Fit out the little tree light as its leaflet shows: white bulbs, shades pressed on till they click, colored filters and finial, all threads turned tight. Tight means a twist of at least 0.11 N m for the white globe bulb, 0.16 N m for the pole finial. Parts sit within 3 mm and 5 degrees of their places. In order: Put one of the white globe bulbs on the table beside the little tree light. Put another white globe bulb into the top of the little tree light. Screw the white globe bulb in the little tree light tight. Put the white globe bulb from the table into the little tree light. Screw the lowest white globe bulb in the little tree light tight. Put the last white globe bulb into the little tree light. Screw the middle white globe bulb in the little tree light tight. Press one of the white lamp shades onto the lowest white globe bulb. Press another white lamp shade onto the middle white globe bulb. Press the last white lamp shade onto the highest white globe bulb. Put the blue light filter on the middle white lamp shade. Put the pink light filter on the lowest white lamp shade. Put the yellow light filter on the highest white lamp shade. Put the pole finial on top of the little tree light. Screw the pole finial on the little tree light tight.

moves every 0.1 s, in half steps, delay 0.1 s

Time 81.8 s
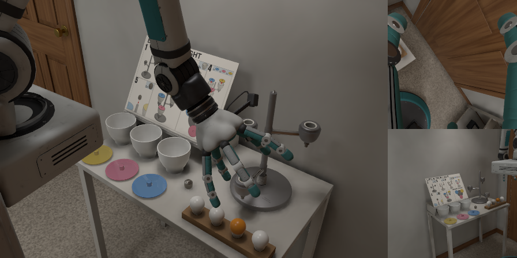C534 R532629394559575470451504413158t500410647i585472647m553573647r447573647l415472647e467485400

B513482500
B507491500
hold
hold
hold
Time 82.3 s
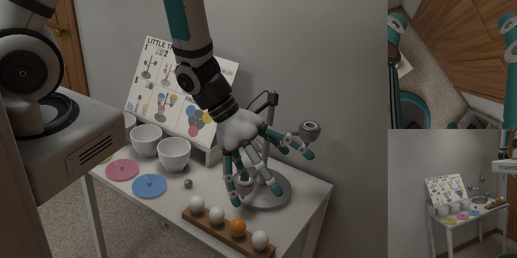C534 R542629395559575470451504413158t500410647i585472647m553573647r447573647l415472647e478485400

hold
hold
R493502497501502502500t500504500i496501500m498497500r502497500l504501500
R486506497503506505500t500507500i493502500m496494500r504494500l507502500
R476512496505510509500t500510500i491503500m494492500r506492500l509503500
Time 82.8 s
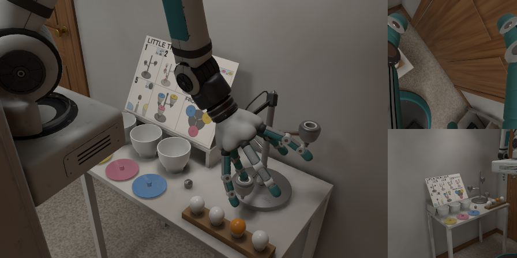C534 R541630395558575469450504414158t500412647i583473647m552571647r448571647l417473647e478485400

R467518496507516512500t500510500i490503500m494491500r506491500l510503500
R458524500509518515500t500509500i490504500m494491500r506491500l510504500
R454528504511520519500t500506500i490504500m494491500r506491500l510504500
R450530506513522518500t500505500i490504500m493491500r507491500l510504500
R451528511513520518500t500505500i490503500m493491500r507491500l510503500
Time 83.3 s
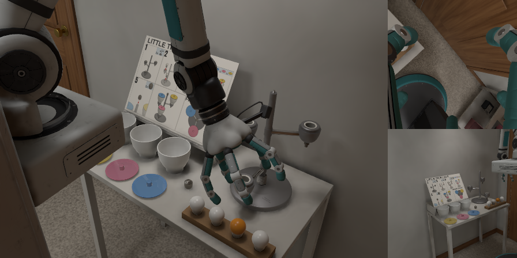C534 R530636395542585468436503423129t500426647i568478647m542558647r458558647l432478647e478486401

R451526515513520518500t500507500i489503500m493491500r507491500l511503500
R453526519515520517500t500508500i489503500m493491500r507491500l511503500
R455526522516518516500t500508500i489503500m493491500r507491500l511503500
R456526524518518515500t500508500i489503500m493491500r507491500l511503500
R458524527518518515500t500509500i489504500m493490500r507490500l511504500
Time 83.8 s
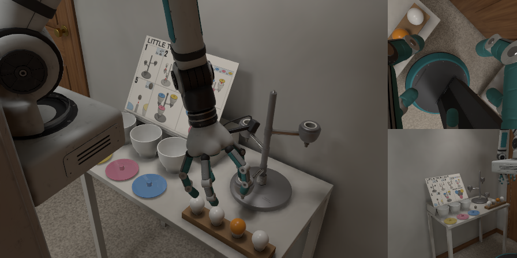C534 R517644401523594475422502437100t500436647i553483647m532545647r468545647l447483647e479487404

R458524532520518514500t500509500i489504500m493490500r507490500l511504500
R462524534519518512500t500509500i489504500m493490500r507490500l511504500
R463524536521518511500t500510500i488504500m493490500r507490500l512504500
R465524539522518510500t500510500i494502500m497495500r503495500l506502500
R468524540521518508500t500511500i494502500m497496500r503496500l506502500
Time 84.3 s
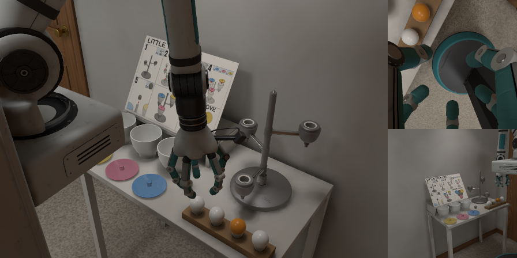C534 R506651412509599490412503452068t500450647i537488647m522531647r478531647l463488647e481489407

R472526542523518507500t500511500
R475530543524518505500t500503499i497501499m498497499r502497499l503501499
R479532543524518502500t500510496i485505494m490487494r510487494l515505494
R482534541524520497500t500502500i499500500m500499500r500499500l501500500
R490540534523520491500t500503501r499502501
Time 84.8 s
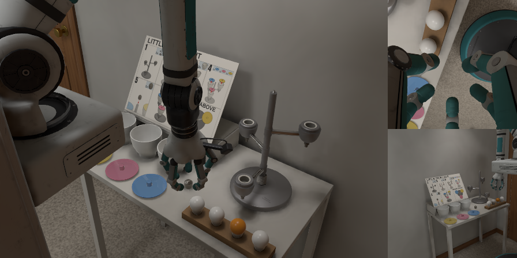C534 R499659425505599510405508470046t500464645i528491645m517523645r483523645l472491645e486495412

R495548526522516487500i505498502m504505502r496505502l495498502
R498552515518510480500t500502501i504499501m502503501r498503501l496499501
R499554503514506473500t500502500
R500546493510498471500
R499536491508492470500
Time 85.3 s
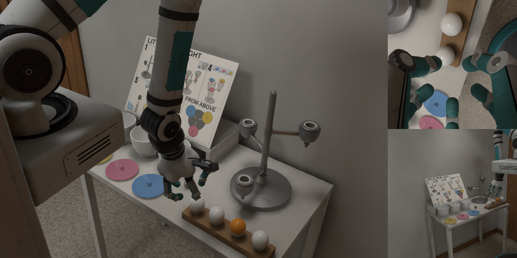C534 R499673431525594524406529483052t500466647i532490647m520527647r480527647l468490647e496512423

R500520496508492474500
R503506501508492481500
hold
R500500500501498497500
hold
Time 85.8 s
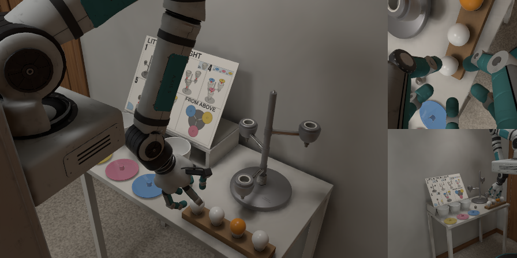C534 R500677430538587531413545480052t500466647i533490647m520527647r480527647l467489647e500525429

hold
hold
R498498497
R502500499498502501500
R509504499496502505500
R520512502493504511500
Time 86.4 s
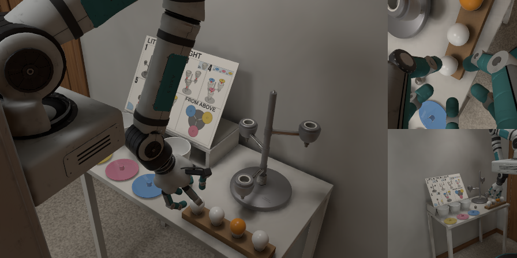C534 R500677431538587530413545479052t500466647i533490647m520527647r480527647l467489647e500525430

R533518504486506520500
R544524507480506526500
R552530509476508530500
R555532509476508533500
R551534507479506531500
